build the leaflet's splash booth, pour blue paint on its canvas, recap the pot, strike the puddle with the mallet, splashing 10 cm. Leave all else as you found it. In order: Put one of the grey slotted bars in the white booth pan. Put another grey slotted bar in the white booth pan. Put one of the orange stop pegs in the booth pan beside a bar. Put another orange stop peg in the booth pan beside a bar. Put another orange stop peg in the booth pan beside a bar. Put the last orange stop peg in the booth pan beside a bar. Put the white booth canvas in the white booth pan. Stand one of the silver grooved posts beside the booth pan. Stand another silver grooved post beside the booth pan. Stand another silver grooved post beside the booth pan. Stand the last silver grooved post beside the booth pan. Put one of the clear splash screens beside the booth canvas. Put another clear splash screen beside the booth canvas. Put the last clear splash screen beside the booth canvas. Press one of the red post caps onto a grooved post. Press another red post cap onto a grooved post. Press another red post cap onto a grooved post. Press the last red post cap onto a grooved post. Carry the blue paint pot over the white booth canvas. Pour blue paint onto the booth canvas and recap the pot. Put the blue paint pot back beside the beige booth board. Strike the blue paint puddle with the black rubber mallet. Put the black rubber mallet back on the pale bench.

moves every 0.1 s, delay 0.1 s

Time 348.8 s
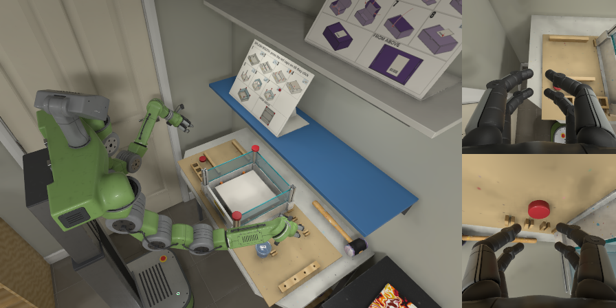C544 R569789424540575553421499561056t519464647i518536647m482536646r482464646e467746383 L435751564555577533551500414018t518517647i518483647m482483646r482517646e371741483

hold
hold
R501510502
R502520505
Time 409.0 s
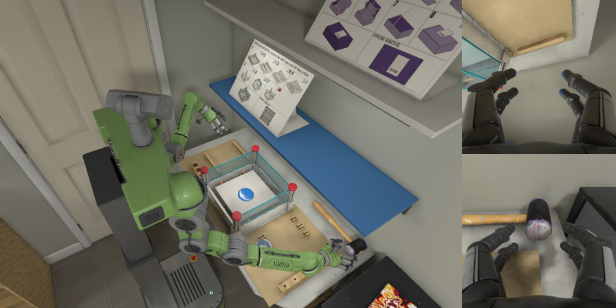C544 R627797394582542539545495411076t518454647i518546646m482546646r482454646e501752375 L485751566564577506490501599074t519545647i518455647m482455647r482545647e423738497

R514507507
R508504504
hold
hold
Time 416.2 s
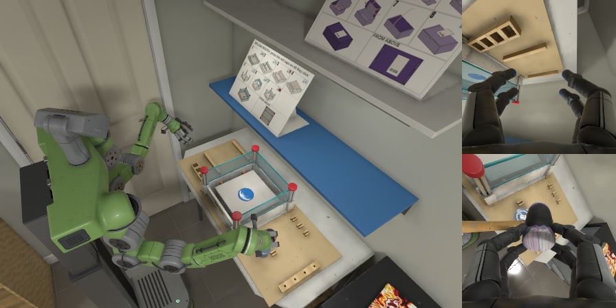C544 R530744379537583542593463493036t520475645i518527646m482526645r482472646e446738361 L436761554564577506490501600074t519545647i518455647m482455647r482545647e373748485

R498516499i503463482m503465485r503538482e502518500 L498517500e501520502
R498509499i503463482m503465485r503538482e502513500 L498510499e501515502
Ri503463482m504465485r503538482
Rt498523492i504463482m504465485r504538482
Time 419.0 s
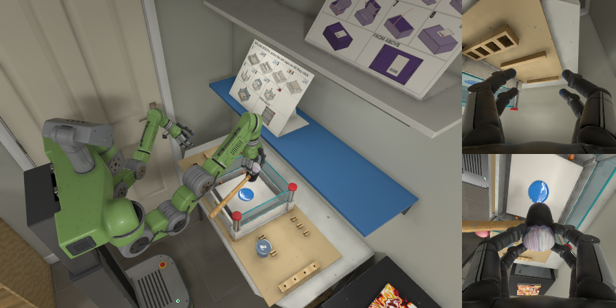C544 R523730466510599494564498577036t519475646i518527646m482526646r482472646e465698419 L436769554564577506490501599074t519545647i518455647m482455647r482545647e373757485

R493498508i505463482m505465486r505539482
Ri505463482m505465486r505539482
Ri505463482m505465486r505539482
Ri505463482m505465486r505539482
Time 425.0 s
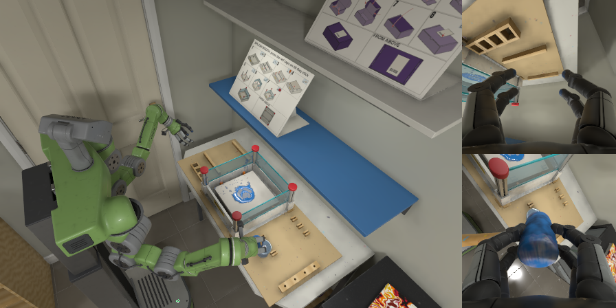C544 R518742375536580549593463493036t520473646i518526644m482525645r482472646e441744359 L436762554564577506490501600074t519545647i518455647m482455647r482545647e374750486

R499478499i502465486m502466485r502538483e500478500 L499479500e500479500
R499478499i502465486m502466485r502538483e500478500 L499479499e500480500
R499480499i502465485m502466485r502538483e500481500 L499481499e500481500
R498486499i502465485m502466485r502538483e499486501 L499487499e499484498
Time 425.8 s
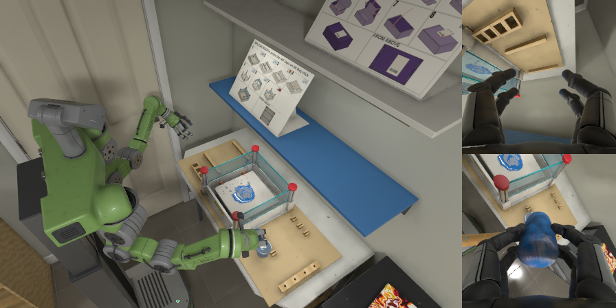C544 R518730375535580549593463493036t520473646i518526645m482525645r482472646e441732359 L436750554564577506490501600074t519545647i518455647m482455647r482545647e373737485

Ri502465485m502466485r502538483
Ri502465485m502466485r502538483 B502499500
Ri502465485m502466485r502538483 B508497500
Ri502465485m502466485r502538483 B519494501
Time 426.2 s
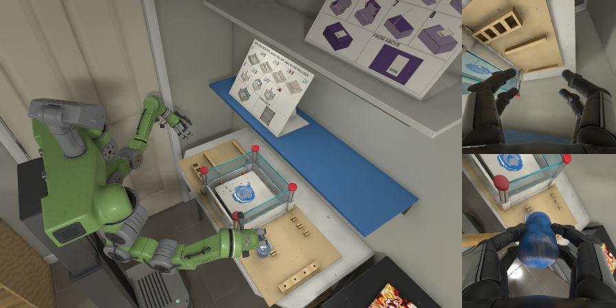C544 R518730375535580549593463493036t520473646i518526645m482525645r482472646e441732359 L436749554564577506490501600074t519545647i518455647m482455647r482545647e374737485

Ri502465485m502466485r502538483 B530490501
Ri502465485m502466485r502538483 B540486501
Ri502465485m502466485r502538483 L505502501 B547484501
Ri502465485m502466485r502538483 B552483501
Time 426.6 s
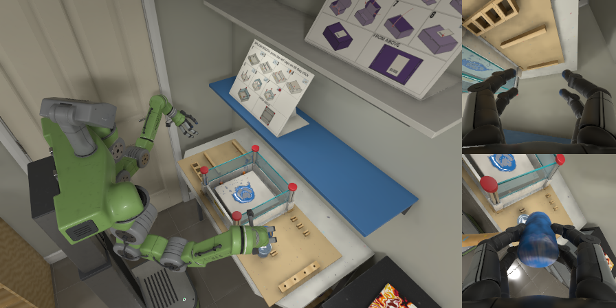C544 R529729378536580549593463493036t520473646i518526645m482525645r482472646e453732361 L447749556564576506490501599074t519545647i518455647m482455647r482545647e386737488

Ri502465485m502466485r502538483 B553482501
Ri502465485m502466485r502538483 B552482501
Ri502465485m502466485r502538483 B547484501
Ri502465485m502466485r502538483 B540486501
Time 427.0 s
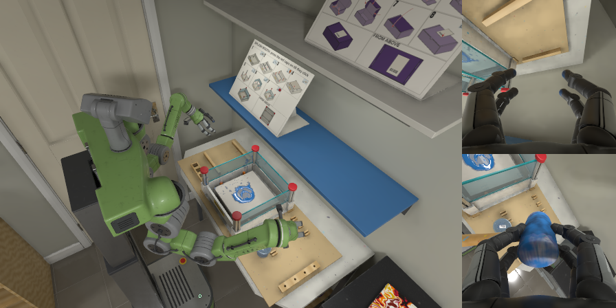C544 R554730383535580549593463494036t520473646i518526645m482525645r482472646e476732366 L471750562564577506490501599074t519545647i518455647m482455647r482545647e408737493

Ri502465485m502466485r502538483 B532489501
Ri502465485m502466485r502538483 B522493501
Ri502465485m502466485r502538483 B510497500
R495496500i502465485m502466485r502538483
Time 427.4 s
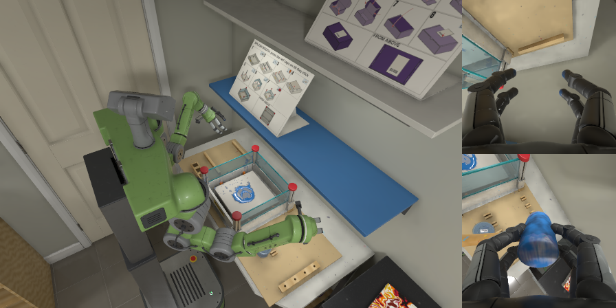C544 R569731387535580549593464494036t520473646i518526645m482525645r482472646e491732370 L485750565564577506489501599074t519545647i518455647m482455647r482545647e423737496

Ri502465485m502466485r502538483
Ri502465484m502466485r502538483
Ri502465484m503466485r502538483
Ri502465484m503466485r502538483
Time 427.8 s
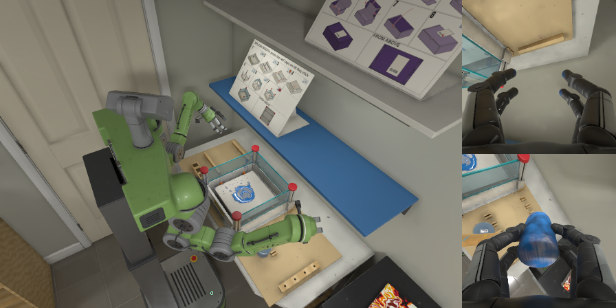C544 R568729386535580549593463494036t520473646i518526645m482525645r482472646e491732370 L484749565564576506489501599074t519545647i518455647m482455647r482545647e423737496

Ri503465484m503466485r503538483
Ri503465484m503466485r503538483
Ri503465484m503466485r503538483
Ri503465484m503466485r503538483
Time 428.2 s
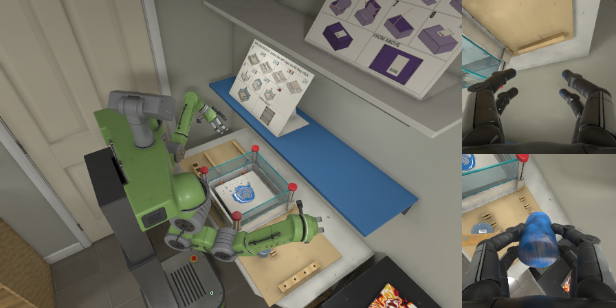C544 R569730387535580549593463494036t520473646i518526645m482525645r482472646e492732370 L486750565564577506489501599074t519545647i518455647m482455647r482545647e423737496

R498498499i503465484m503466485r503538483
R507504498503503500500i503465484m503466485r503538483
R518511496507507500500i503465484m503466485r503538483
R530519496510511500500i503465484m503466485r503538483
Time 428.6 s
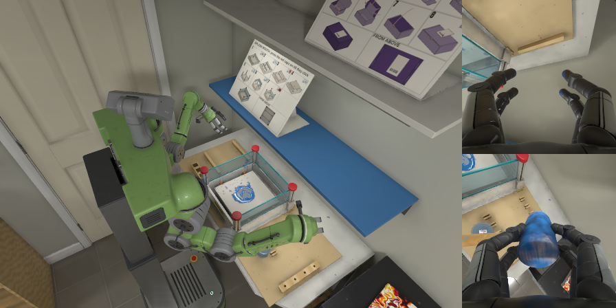C544 R570731387536579550593463492036t520473646i518526645m482525645r482472646e492733369 L485750565564577506489501599074t519545647i518455647m482455647r482545647e423737496

R538524497513514499500i503465484m503466485r503538483e511527496 Le500499500
R541528500514515499500i503465484m503466485r503538483
R540529502514515499500i503465484m503466485r503538483
R539529504514514498500i503465484m503466485r503538483
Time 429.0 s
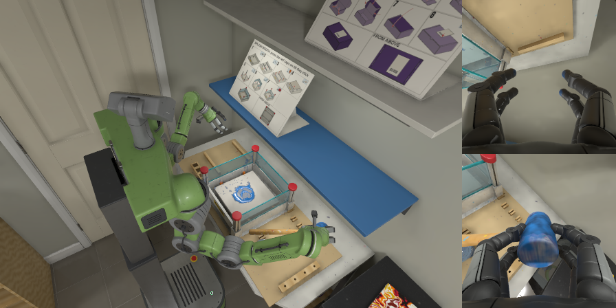C544 R586741386545570555589467469036t520473646i518526645m482525645r482472646e498744368 L485750565564577506489501599074t519545647i518455647m482455647r482545647e423737496

R538531504514514497500i503465484m503466485r503538483
R538532504514515497500i503465484m503466485r503538483
R538532504514515498500i503465484m503466485r503538483
R537533505514515498500i503465484m503466485r503538483
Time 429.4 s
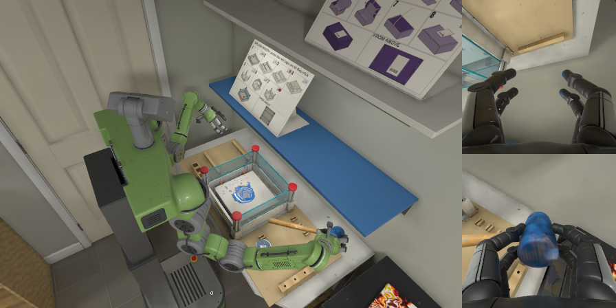C544 R603755388558557557580473446036t519473646i518526645m482525645r482472646e499752368 L485750565564577506489501599074t519545647i518455647m482455647r482545647e423737496

R536534506514516498500i503465484m503466485r503538483
R535534509514516499500i503465484m503466485r503538483
R534534511514516499500i503465484m503466486r503538483
R532534514513515499500i503465484m503466486r503538483
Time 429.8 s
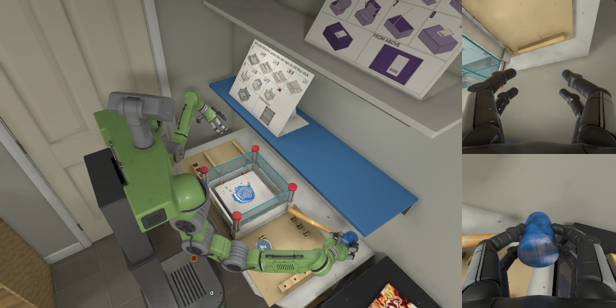C544 R620770391571546554565485426036t519473646i518526645m482525645r482472646e501756370 L485750565564577506489501599074t519545647i518455647m482455647r482545647e423737496

R531535517512514499500i503465484m503466485r503538483
R526532516510512499500i503465484m503466485r503538483
R520529513508509499500i503465484m503466485r503538483
R513525509505505499500i503465484m503466485r503538483
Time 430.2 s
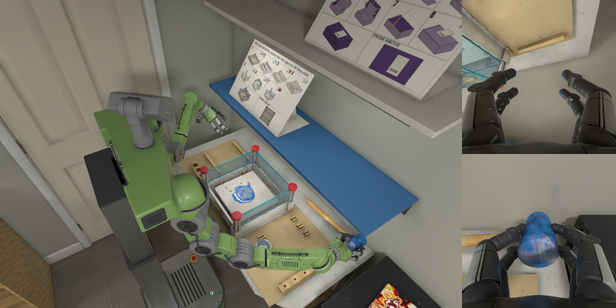C544 R634785398581537546550498413036t519473646i518526645m482526646r482472646e506758374 L485750565564577506489501599074t519545647i518455647m482455647r482545647e423737496

R507521505t498525490i503465484m503466485r503538483
R502516501501501500500i503465484m503466485r503538483
R500511500i503465484m503466485r503538483
R498508500i503465484m503466485r503538483
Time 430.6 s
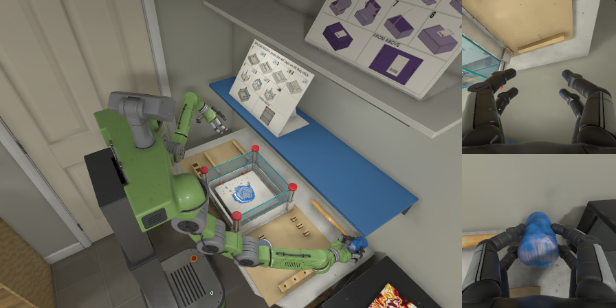C544 R639796400583534544546502411036t519473646i518526645m482526646r482472646e511757375 L485750565564577506489501599074t519545647i518455647m482455647r482545647e423737496

R498507499i503465484m503466485r503538483
R498505499i503465484m503466485r503538483
Ri503465484m503466485r503538483
Ri503465484m503466485r503538483
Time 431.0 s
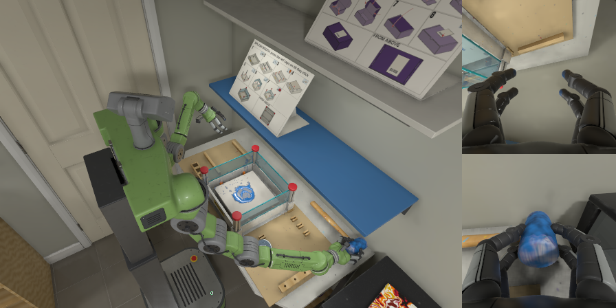C544 R639798400584533544546501411036t519473646i518526644m482526646r482472646e512757375 L485750565564577506489501599074t519545647i518455647m482455647r482545647e423737496

Ri503465484m503466485r503538483
R500499499500500500500i503465484m503466485r503538483
Ri503465484m503466485r503538483
Ri503465484m503466485r503538483
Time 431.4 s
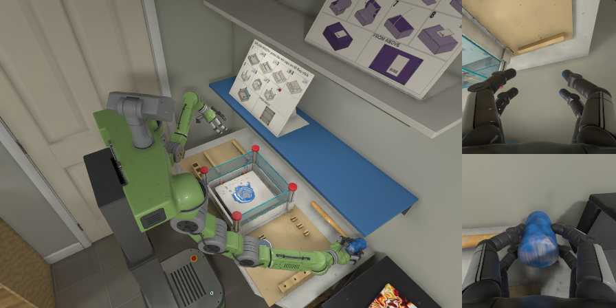C544 R639799400584533544546501411036t519473646i518526644m482526646r482472646e512757375 L485750565564577506489501599074t519545647i518455647m482455647r482545647e423737496

Ri503465484m503466485r503538483
R499498499i503465484m503466485r503538483
Ri503465484m503466485r503538483
Ri503465484m503466485r503538483
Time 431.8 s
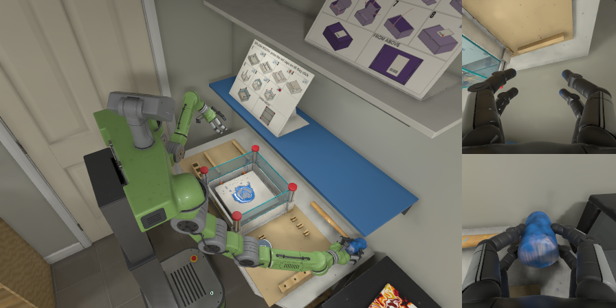C544 R639798400584533544546501411036t519473646i518526644m482526646r482472646e512757375 L485750565564577506489501599074t519545647i518455647m482455647r482545647e423737496

Ri503465484m503466485r503538483
Ri503465484m503466485r503538483
R499498499i503465484m503466485r503538483
Ri503465484m503466485r503538483
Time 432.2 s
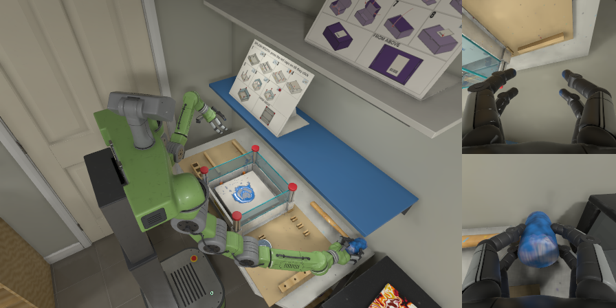C544 R639798400584533544546501411036t519473646i518526644m482526646r482472646e512757375 L485750565564577506489501599074t519545647i518455647m482455647r482545647e423737496

Ri503465484m503466485r503538483
Ri503465484m503466485r503538483
R499499500500500500500t499517495i502476491m502477492r502526491
Rt500504499i501494499m501494499r501507499
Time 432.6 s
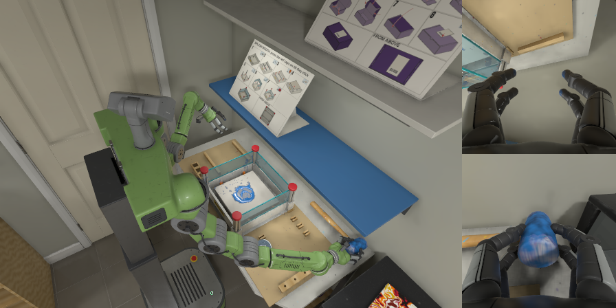C544 R639798400584533544546501411036t519473646i518526644m482526646r482472646e512757375 L485750565564577506489501599074t519545647i518455647m482455647r482545647e423737496

Rt500499500i500501500m500501500r500499500
Rt500499500i500501500m500501500r500499500
Rt500498500i500501500m500501500r500499500
Rt500498500i500502500m500501500r500499500
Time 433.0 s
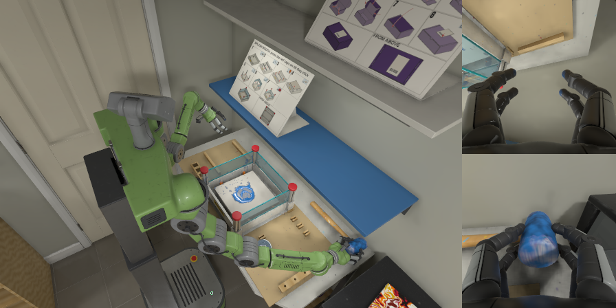C544 R639798400584533544546501411040t519471646i518528645m482528646r482469646e511758375 L485750565564577506489501599074t519545647i518455647m482455647r482545647e423737496

Rt500493500i500507501m500507500r500495500
Rt499488501i500513502m500515500r500487500
Rt499486500i500515501m500519499r500482499
Ri500512501m500512500r500482500
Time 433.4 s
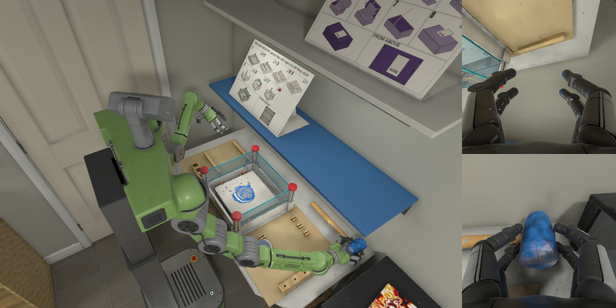C544 R639799400584533544546501411053t519465646i518534646m482535647r482465646e512757375 L485750565564577506489501599074t519545647i518455647m482455647r482545647e423737496

Rt500494500i500507500m500505500r500486499
Rr500491499
R496500498m500499500r500500499
R488500494501500501500r500506501
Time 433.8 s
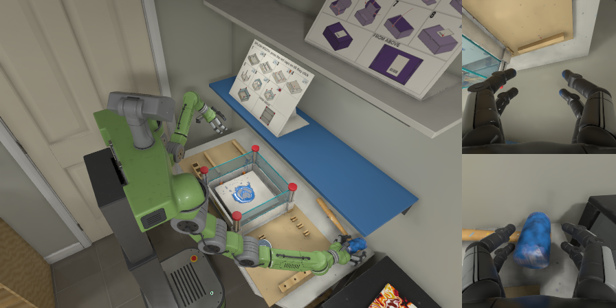C544 R639798400584533544546501411075t518454646i518545647m482547646r482447646e512757375 L485750565564577506489501599074t519545647i518455647m482455647r482545647e423737496

R480499490r500507501
R474494487
R472489486r500503500
R472485486
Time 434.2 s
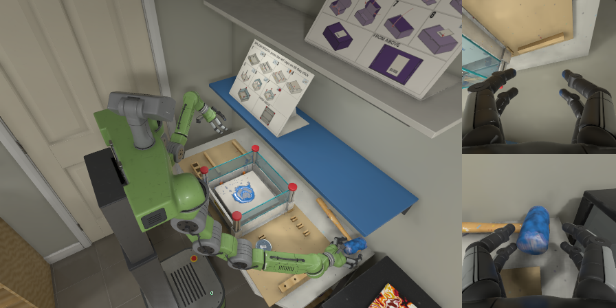C544 R632797396583534544546502411076t519454646i518546647m482546646r482452646e504761374 L485750565564577506489501599074t519545647i518455647m482455647r482545647e423737496

R473481486r500501500
R474478486
R476476487
R479478489
